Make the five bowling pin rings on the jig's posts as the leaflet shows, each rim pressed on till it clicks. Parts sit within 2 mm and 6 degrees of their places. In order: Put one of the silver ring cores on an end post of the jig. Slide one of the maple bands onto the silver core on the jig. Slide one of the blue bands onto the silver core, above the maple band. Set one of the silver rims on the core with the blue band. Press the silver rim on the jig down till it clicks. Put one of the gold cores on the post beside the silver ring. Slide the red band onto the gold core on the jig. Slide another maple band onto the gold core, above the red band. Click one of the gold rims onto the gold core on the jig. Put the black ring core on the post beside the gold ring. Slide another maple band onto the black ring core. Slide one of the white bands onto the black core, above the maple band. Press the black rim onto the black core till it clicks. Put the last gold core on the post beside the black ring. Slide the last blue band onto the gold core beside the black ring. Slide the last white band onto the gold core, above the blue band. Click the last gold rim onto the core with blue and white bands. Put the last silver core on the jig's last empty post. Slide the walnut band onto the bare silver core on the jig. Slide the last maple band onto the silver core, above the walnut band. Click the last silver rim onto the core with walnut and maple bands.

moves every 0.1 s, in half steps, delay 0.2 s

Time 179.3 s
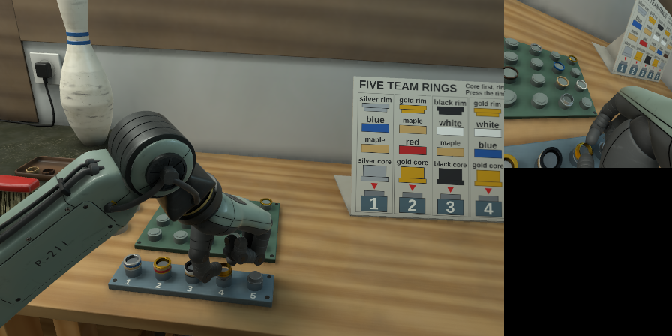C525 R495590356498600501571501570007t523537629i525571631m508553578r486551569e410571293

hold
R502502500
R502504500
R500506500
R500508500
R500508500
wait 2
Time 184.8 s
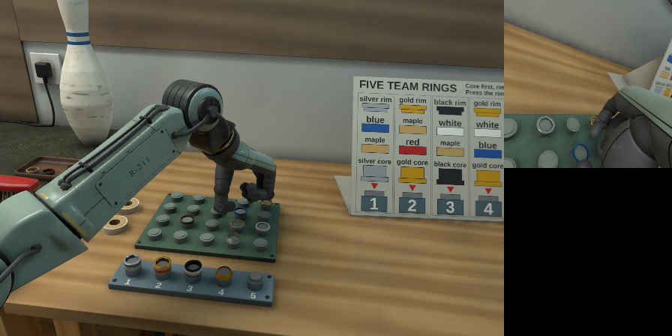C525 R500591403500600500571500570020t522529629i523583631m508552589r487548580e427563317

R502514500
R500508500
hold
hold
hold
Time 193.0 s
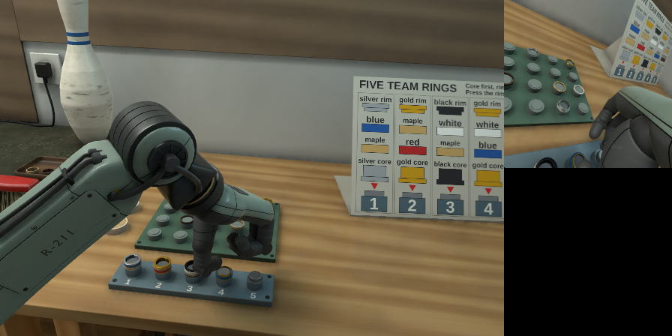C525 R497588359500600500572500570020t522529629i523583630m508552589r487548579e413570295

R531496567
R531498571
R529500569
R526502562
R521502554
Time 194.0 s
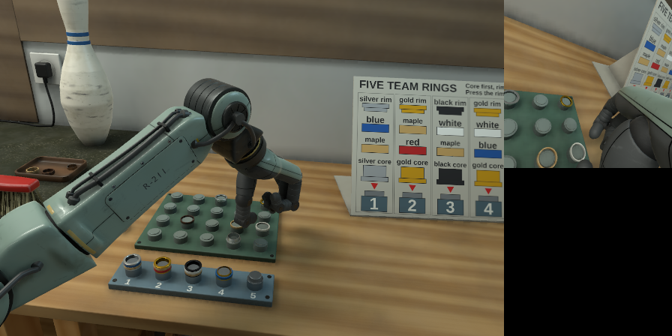C525 R510588390500600500571501570020t522529629i523583630m508552589r487548579e431563313

hold
R500500500
hold
hold
R502506498
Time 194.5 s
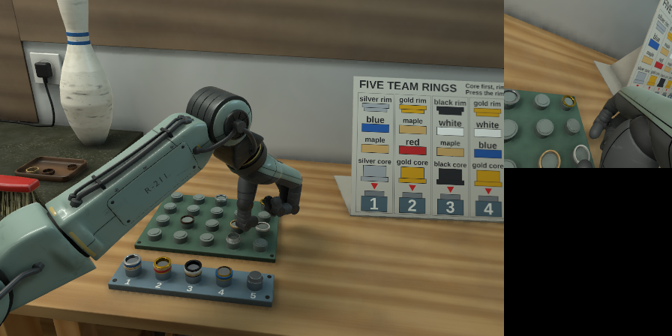C525 R510591391500600500571500570020t522529629i523583630m508552589r487548579e430564313

R502514498
R502516500
R502514500
R502508498
R500504498
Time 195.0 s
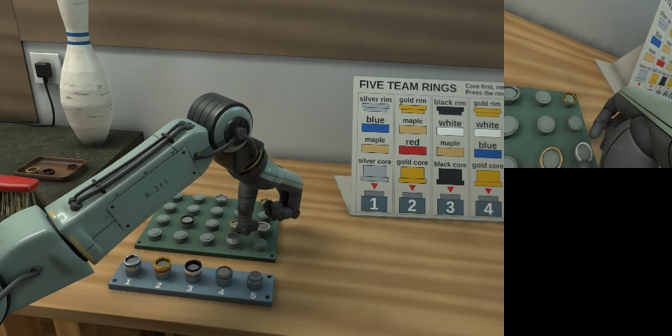C525 R511593390500600500571500570020t522529629i523583630m508552589r487548579e430564312

hold
hold
R498498500
R498496502t500502500i500498500
Rt500505499i500495500
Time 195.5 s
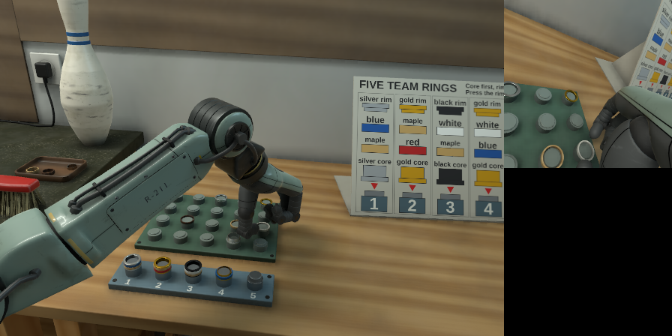C525 R511594390500600500572500570020t522529629i523583630m508552589r487548579e430564312

hold
Rt500503500i500495500
Ri500495500
Rt500501500i500495500
Rt500502500i500495500
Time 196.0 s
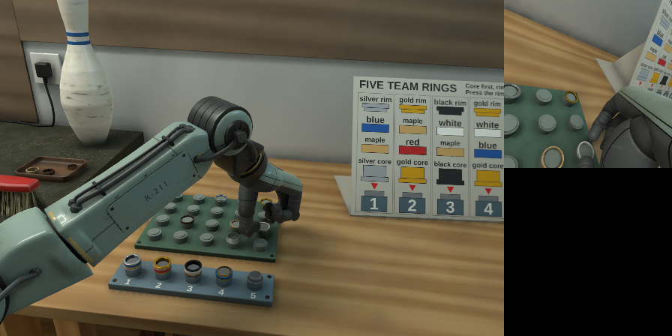C525 R511594390500600500572500570012t522534629i523578631m508552589r487548579e430564312

Rt500503500i500495500
Rt500499500i500499500
Rt501502498i501497498m500500499r500500499
Rt501503498m500500496r500500496
Rt501505498i501496498
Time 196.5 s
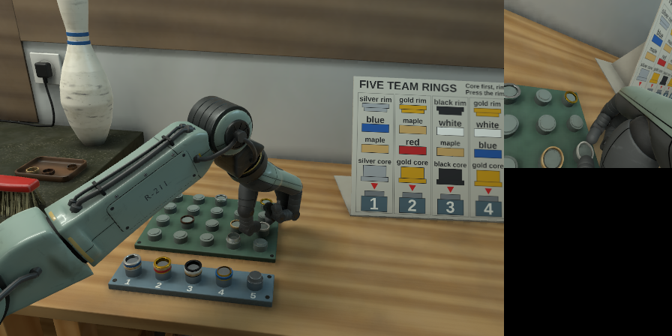C525 R511594390500600500572500570009t522534629i524573631m508552589r487548579e430564312

Rm500500496r500500496
Rm500500496r500500497
Rm500500496r500500497
R500498500m500500496r500501497
R498486498
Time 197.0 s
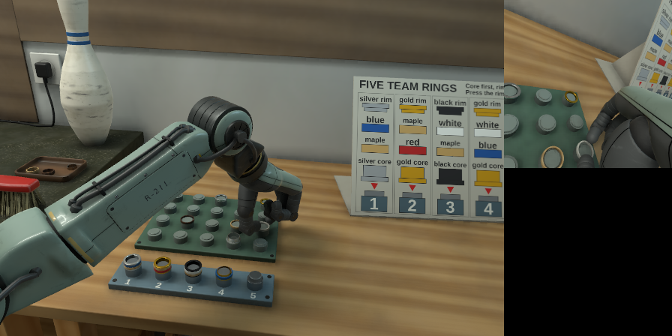C525 R511594390500600500572500570009t523536629i524574631m508552582r487548573e430564312

R495474494m500501497r500501498
R492472485
R489478475t500503499r500501498
R484484461
R479490450
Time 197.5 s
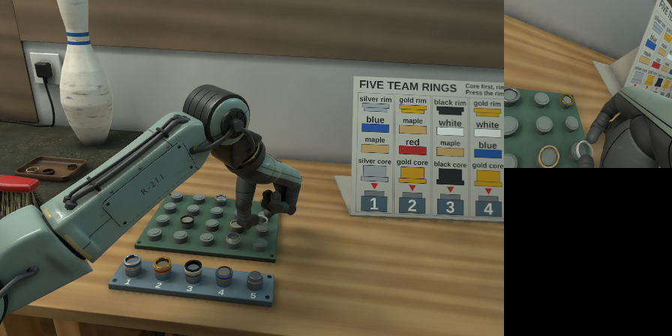C525 R509588387501600500572499570009t523536629i524574631m508553578r487550570e429564311

R474494438
R471496433
R469500431
R471502431
R472504437
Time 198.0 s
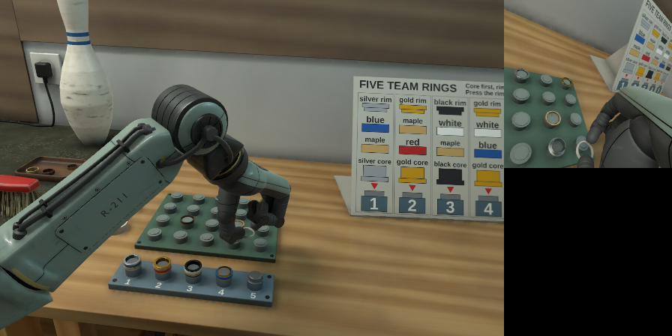C525 R502586371501600501572499570009t522535629i524574631m508553578r487550569e420569301

R474506444500500500500
R482508456
R485510469498500500500
R492512483
R497514492
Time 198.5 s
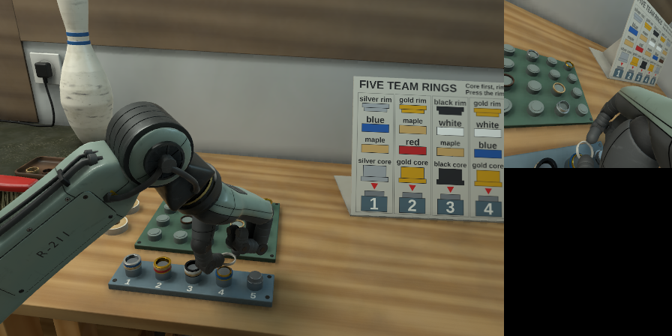C525 R496588358501600501572498570009t522535629i524574631m508553578r487550569e411571294

R500510496
hold
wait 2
R500500502
R500502504
hold
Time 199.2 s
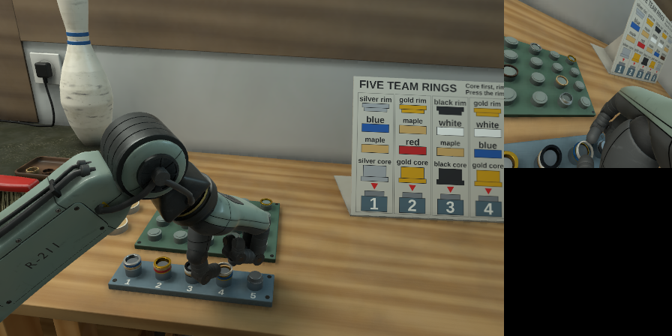C525 R495590356501600500572499570009t522535629i524574631m508553578r487550569e409571292

R500502500
hold
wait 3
R500502502
R500504500
R500504500
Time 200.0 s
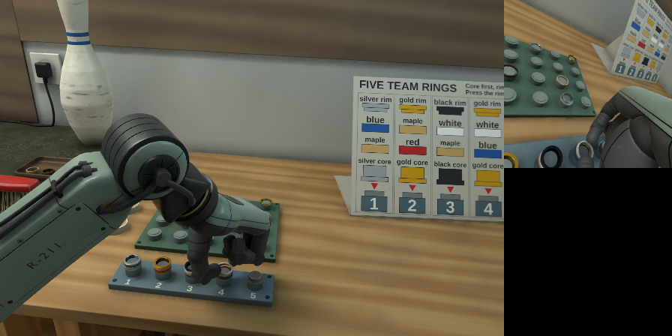C525 R495591356501600500572499570009t522535629i524574631m508553578r487550569e409571292

hold
hold
Ri500496498
Rt500501500i500499500
Rt500499500i500501500
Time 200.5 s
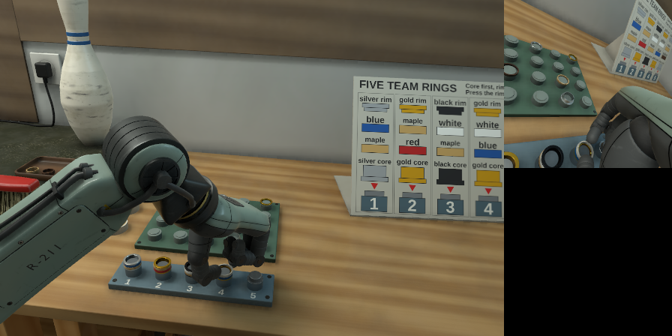C525 R495591356501600500572499570009t522535629i524574631m508553578r487550569e409571292

hold
Rt500498500i500502500
Rt500496500i499506500m500499505r500499505
Rt500493501i499508499m500500507r500499507
Rt500496500m500500507r500499507
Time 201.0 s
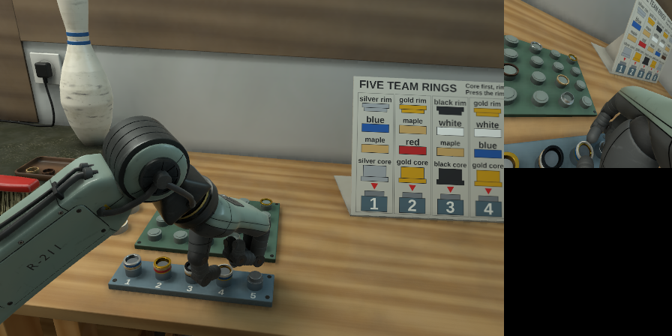C525 R495591356501600500572499570013t522533629i524577631m508553579r487550570e409571292

Rt500499499m500500506r500499505
Rm500500504r500499504
Rm500500503
hold
hold
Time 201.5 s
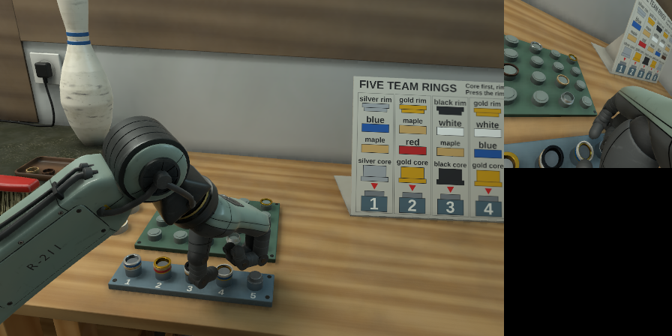C525 R495591356501600500572499570019t522530629i523583630m508553589r487548580e409571292

R500492502
R503486506
R505484514
R508486523
R512488537
R515492551
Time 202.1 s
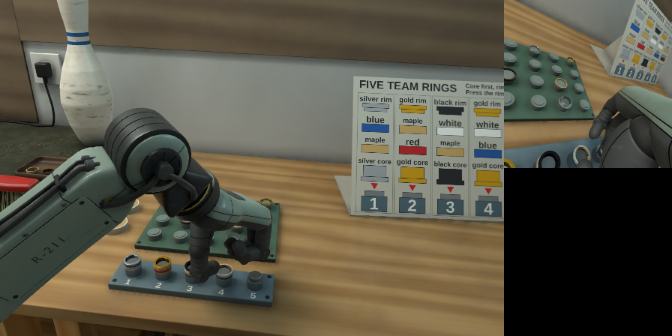C525 R496588358501600500572499570019t522530629i523583630m508553589r487548580e412571294

R521494566
R524496578
R525498586
R523502590
R525500594
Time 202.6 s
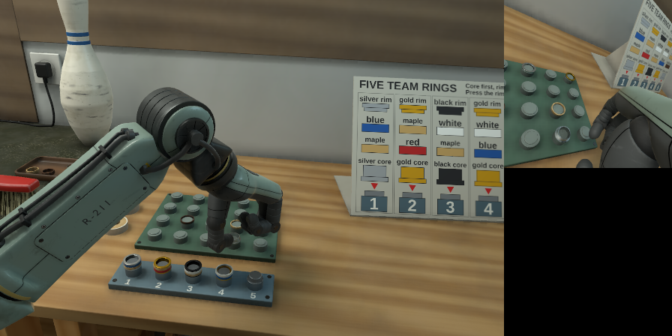C525 R502587375501600500572500570019t522530629i523583630m508553589r487548580e423567305

R528498596
R529498590502500500500
R524502580
R521502568
R516504559
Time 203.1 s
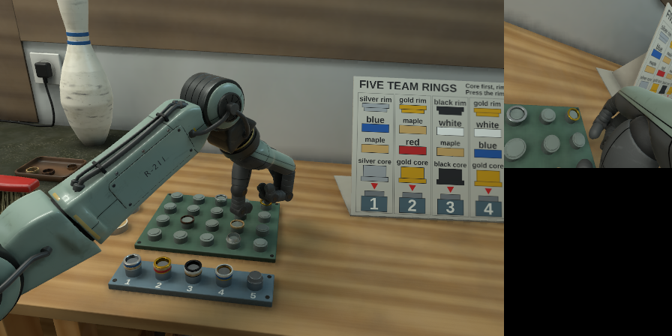C525 R509587400500600499572500570019t522530629i523583630m508553589r487548580e434560321

R512508543
R509510529
R504514516
R501514506
hold
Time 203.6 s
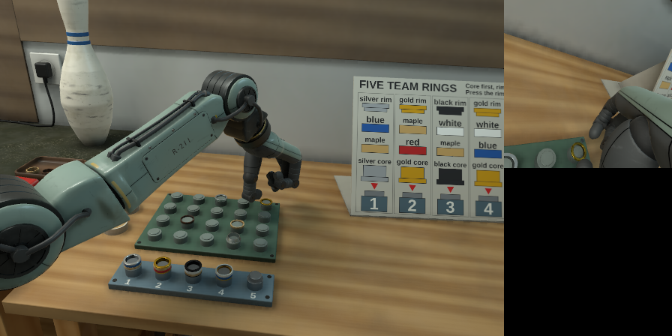C525 R513589413500600500571500570019t522530629i523583630m508553589r487548580e438556327

R500502500
hold
hold
R500506498
R502512498
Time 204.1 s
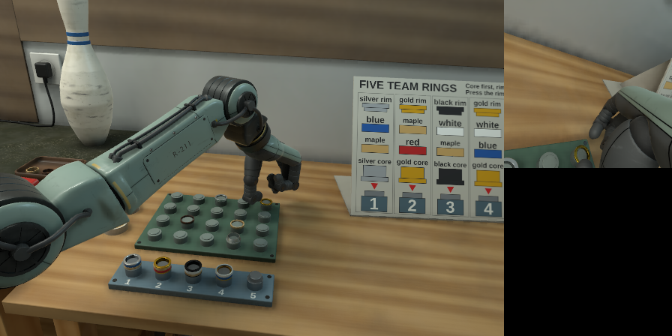C525 R513591414501600500572499570019t522530629i523583630m508553589r487548580e438556327

R502516498
R502512498
R502506498
hold
R500500500
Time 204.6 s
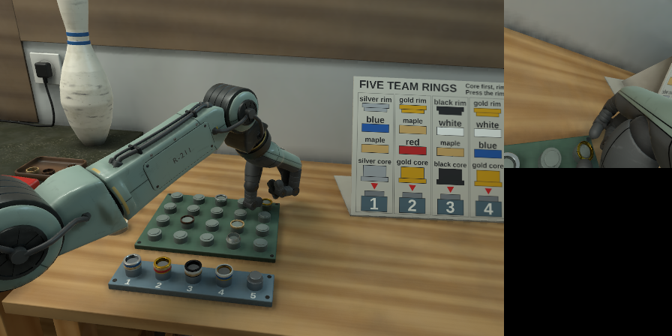C525 R513594413501600500572499570019t522530629i523583630m508553589r487548580e437556326

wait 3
R498500502t500502500i500499500
Rt500505500i500495500
hold
Ri501495500
Rt500502500i501495500
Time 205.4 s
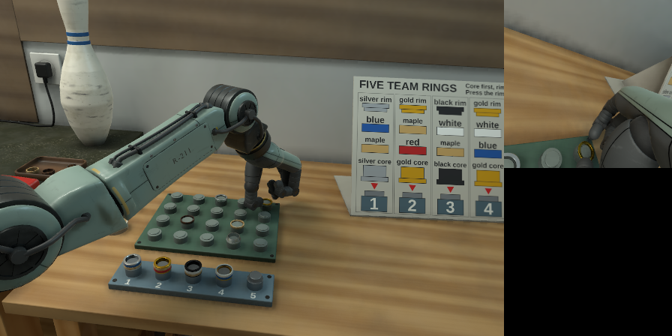C525 R513594413501600500572499570015t522533629i523580630m508553589r487548580e437556327

Ri501495500
Rt500502500i500495500
Rt500501500i500498500
Rt500501499i500499499r500500499
Rt500503498i500497498m500500496r500500496
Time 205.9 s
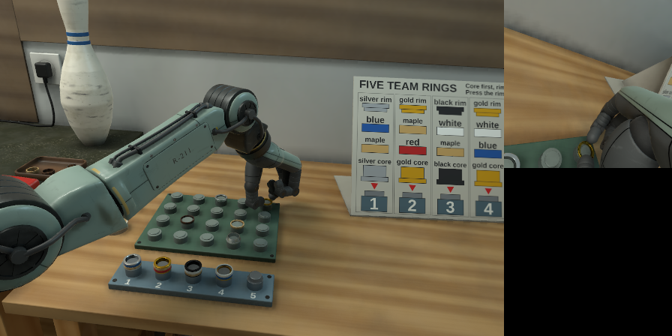C525 R513594413501600500572499570009t522535629i524574631m508553589r487548580e437556327

R500500500
Rt500504499i501495499m500500496r500500496
Rm500500496r500500497
Ri501495498m500500496r500500497
Rm500500496r500501497
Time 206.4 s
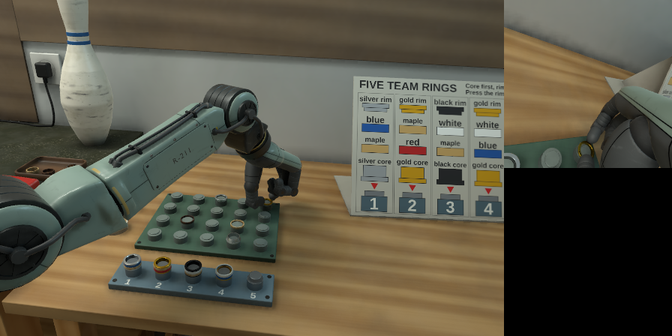C525 R513594413501600500572499570009t522536629i524574631m508553584r487548574e437556327

hold
R500496500m500500497r500501498
R500492500
R500490500m500501498r500501498
R500492500
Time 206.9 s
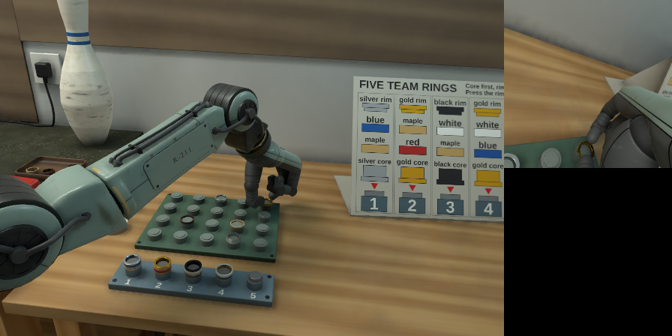C525 R513593413500600500572499570009t522535629i524574631m508553579r487550571e437556327

R500494500
hold
hold
hold
R500490498
R497482494
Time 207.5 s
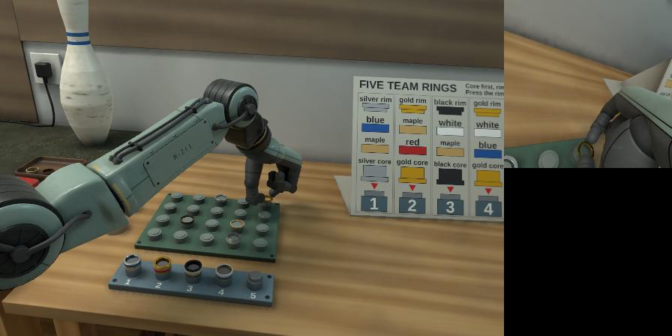C525 R513592413501600500572499570010t522535629i524574631m508554578r487550569e437556327

R496480484
R493484475
R488488463
R485492451
R480492436498500502500
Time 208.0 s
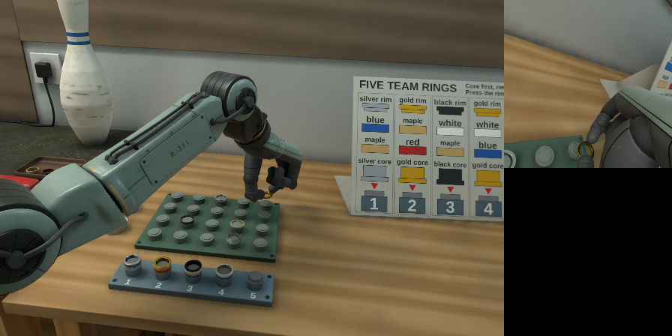C525 R513588410501600500572499570010t522535629i524574631m508554578r487550569e437557325

R474492424
R471494414498500500500
R473498408
R471500406
R471502408
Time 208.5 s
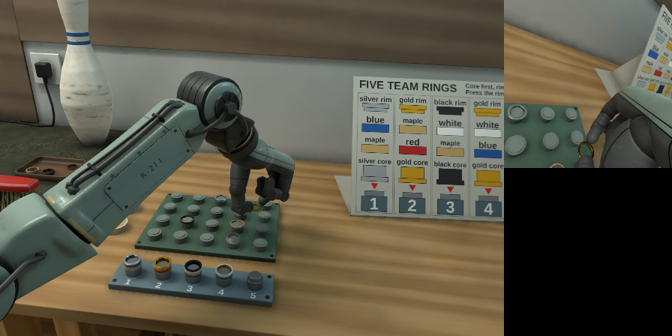C525 R506586392501600500572499570010t522535629i524574631m508554578r487550569e429564313

R473502412
R476502418496500502500
R479506432
R485508445
R488510459
